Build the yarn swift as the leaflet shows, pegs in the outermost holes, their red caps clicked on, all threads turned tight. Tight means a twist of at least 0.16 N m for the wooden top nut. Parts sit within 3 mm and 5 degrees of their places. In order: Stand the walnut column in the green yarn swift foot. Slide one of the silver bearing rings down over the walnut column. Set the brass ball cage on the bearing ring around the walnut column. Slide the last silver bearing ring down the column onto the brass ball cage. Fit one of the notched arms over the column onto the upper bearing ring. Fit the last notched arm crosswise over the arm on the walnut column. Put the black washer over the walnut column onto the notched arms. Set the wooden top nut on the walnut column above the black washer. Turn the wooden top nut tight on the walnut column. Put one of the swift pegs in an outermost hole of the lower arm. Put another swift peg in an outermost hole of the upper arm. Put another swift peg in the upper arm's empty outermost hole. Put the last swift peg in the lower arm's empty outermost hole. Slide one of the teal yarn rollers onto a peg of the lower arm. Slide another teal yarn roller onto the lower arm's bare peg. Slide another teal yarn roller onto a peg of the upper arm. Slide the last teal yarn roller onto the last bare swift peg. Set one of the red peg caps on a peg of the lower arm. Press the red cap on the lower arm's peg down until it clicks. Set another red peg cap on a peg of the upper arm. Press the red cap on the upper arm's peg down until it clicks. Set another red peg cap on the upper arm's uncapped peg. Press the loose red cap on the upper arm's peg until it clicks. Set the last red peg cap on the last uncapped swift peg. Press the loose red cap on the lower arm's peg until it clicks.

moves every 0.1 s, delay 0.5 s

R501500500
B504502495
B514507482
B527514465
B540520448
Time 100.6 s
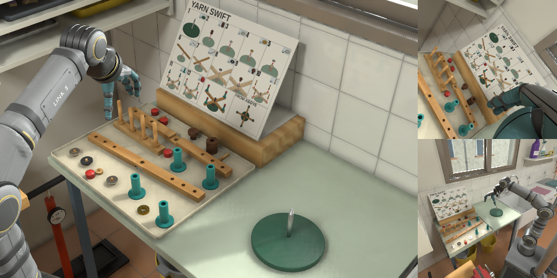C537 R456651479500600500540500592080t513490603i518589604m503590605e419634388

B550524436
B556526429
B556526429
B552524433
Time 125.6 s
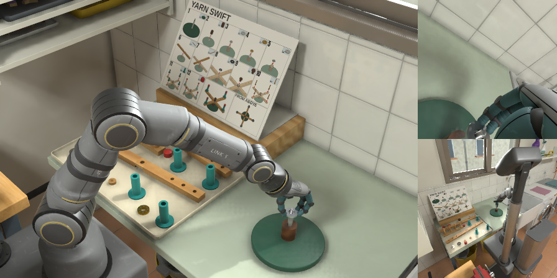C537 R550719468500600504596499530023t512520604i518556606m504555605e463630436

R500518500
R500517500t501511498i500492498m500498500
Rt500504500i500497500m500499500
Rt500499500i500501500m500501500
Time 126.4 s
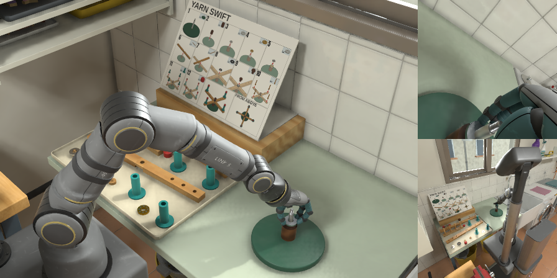C537 R550727468500600504596499530024t512519605i518557606m503556605e467633436

Rm500507500
Rt501497500i500505499
Rm500503500
hold
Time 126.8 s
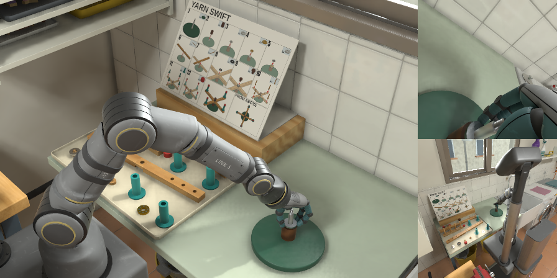C537 R550727468500600504596499530028t512517605i518559606m503558605e467633436

R499500501
hold
hold
hold
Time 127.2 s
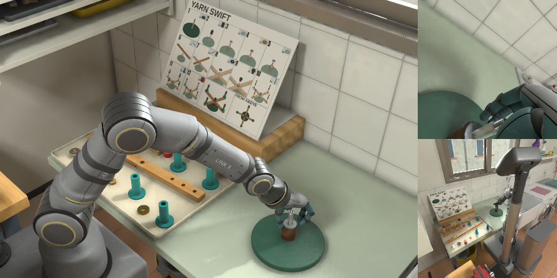C537 R550727468500600504596499530039t513513605i518565605m503565605e467633436

hold
R500494500
R500487500
R500477500
R500470500e487491493
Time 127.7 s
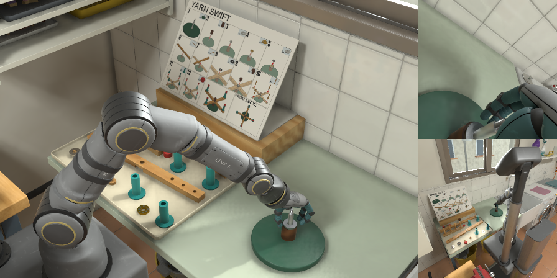C537 R549727468500600504596499530039t513513605i518565605m503565605e467633437

R501461500
R500458500
R500466500
R500479500
hold
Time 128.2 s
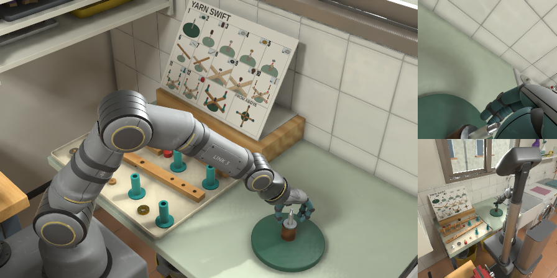C537 R549722468500600504596499530039t513513605i518565605m503565605e464631436

hold
hold
hold
Ri500501501m500499500
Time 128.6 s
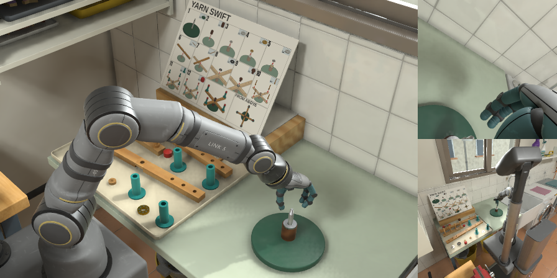C537 R549711468500600504596499530039t513513605i518565605m503565605e459628434

Rt500495501i499507502m500491496
Rt500486501i497515501m501478483
Rt500480499i496520498m501473466
Rt500481498i496517497m501482466
Ri498510497m501492476
Ri499504499m501498490
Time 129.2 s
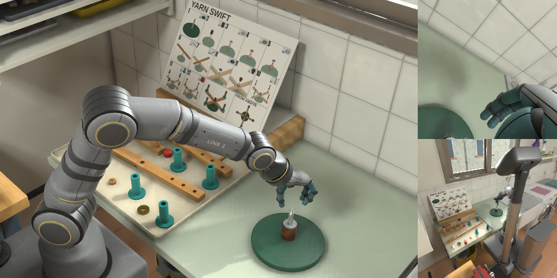C537 R549711468500600504596499530040t513512605i518568606m503563605e459628434

Ri499501500m501499494
Rm500500496
hold
R495498503t500508500i500495501
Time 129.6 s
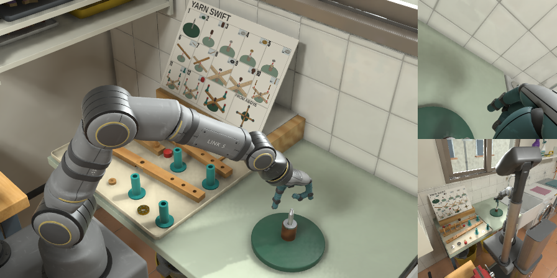C537 R549711468500600504596499530058t513492604i514588604m505537569e459628434

R486495509500501500500t500513497i500490499
R472494517499503500500t500516490i500485491
R458495526499507500500t500514487i500486486
R446499531499510500500t500509489i500490488
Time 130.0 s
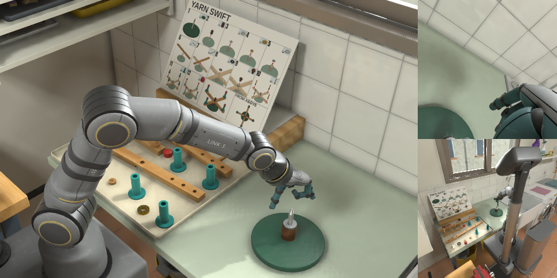C537 R549711468500600504596499530061t513490603i513589604m505537563e459628434

R438502533499512500500t500502499i500499500
R434505532500513500500t500499500i500500499
R432508531500513500500t500501499i500498499
R431510528500513500500
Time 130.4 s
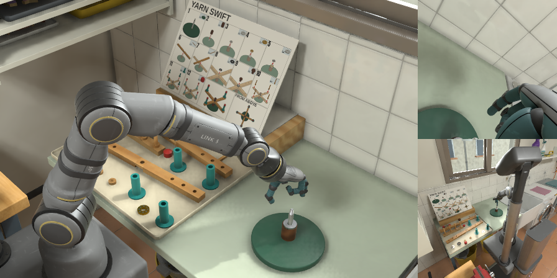C537 R543709472500600503596499527035t513507596i513572597m505537562e454626437

R431512526499513500500
R431513523499514500500
R430515521499514500500
R430516518500514501500
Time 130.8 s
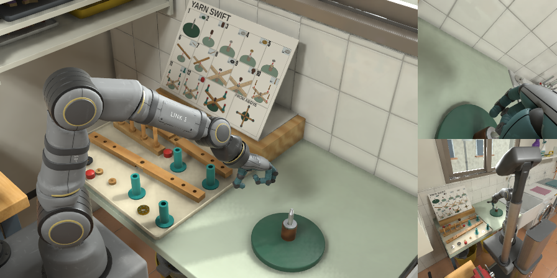C537 R523711482500600503599499515031t513509593i513569593m505537562e440622440

R429518515500513501500
R430521512500513501500
R430524510499513501500
R433528508499513501500
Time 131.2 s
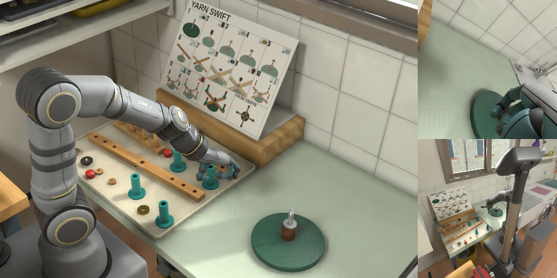C537 R501715490501600501600499501028t513511591i513567592m505537562e432622439

R437532506499513501500
R447533504500511501500
R461531502
R476524501500504501500e520508524
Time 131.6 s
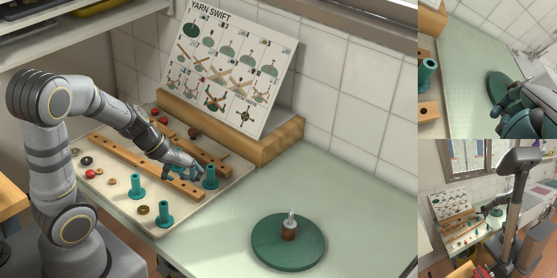C537 R479721494501600501599499487028t513511591i513567592m505537562e430622440

R489515500
hold
hold
hold
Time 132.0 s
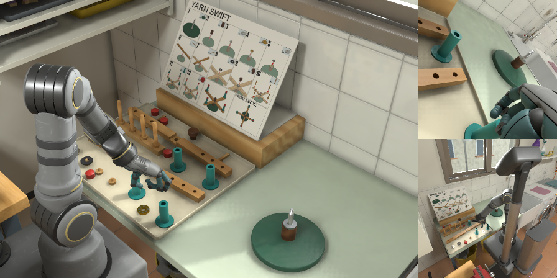C537 R462730495501600500597499475028t513511591i513567592m505537562e435623449

hold
hold
hold
hold
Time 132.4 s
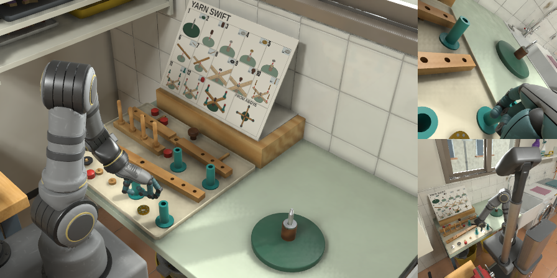C537 R459734495500600500597500474028t513511591i513567592m505537562e439625453

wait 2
R501509500
R500518499
R500528499
R500532499
R500529500
R500524500
R500515500
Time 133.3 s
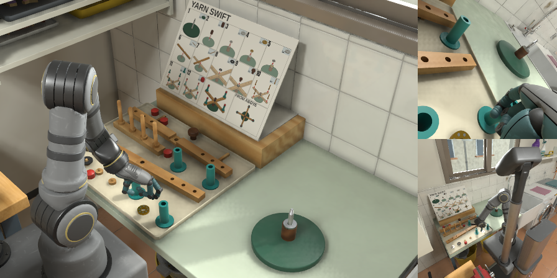C537 R459736495500600500597500474028t513511591i513567592m505537562e440625454

hold
hold
Rt500503500i500497500
R501501499t500505500i500495500
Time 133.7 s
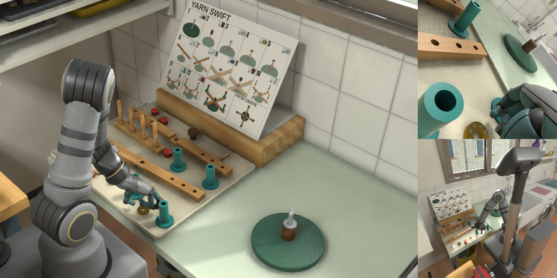C537 R458745495500600500597500474028t513511591i513567592m505537562e446630463

Rt500505500
Ri501495500
Rt501502500i501495500
hold
Rt500497500i500496501
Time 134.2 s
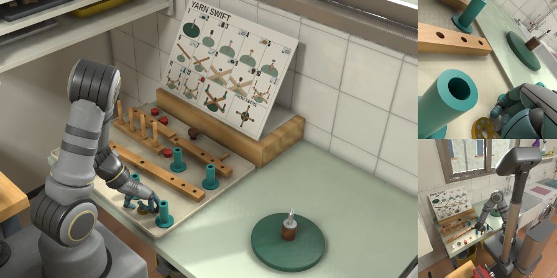C537 R458747495500600500597500474027t513512591i513566591m505537562e447631465

Ri500496501
Ri500496501
Ri501495500
Ri501495500
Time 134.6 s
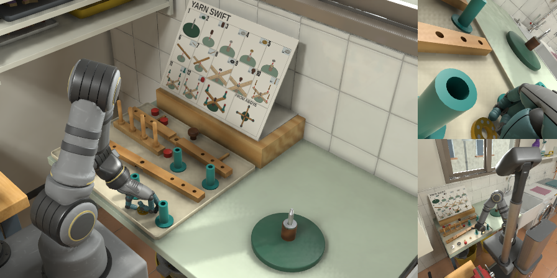C537 R458747495500600500597500474019t514516590i514560591m505537562e447631465

Ri501495500
Rt500502500i499500500
Rt500505499i500499499m500500499
Rt500507499i500497498m500500497
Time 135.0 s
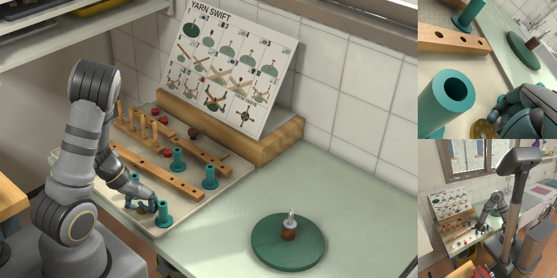C537 R459747495500600500597500474020t513514590i514556591m505537562e447631465

hold
Ri501494498m500500497
Rm500500497
hold
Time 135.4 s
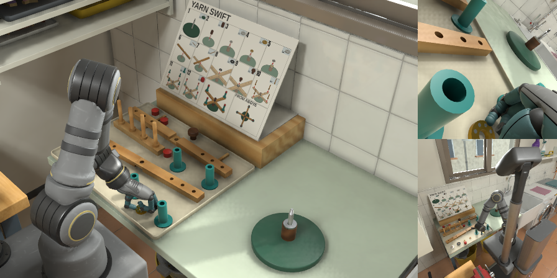C537 R458747495500600500597500474018t513514590i515553591m505537562e447631465

hold
Rm500500497
hold
hold
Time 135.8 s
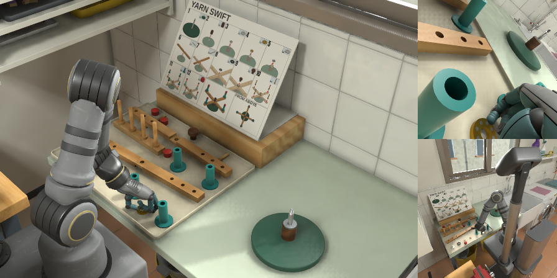C537 R458747495500600500597500474016t513517591i514555591m505537559e447631465

Rm500500498
hold
hold
R501494500m500501499
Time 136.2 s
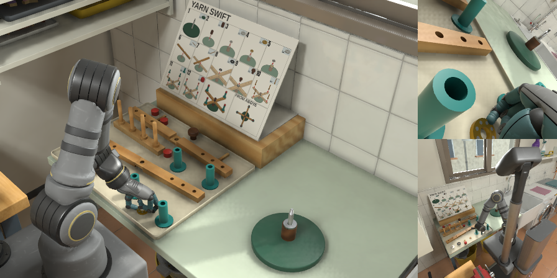C537 R458747495500600500597500474016t513517591i515555591m505537556e447631465

R501486500
R501475500
R502465500
R505452500
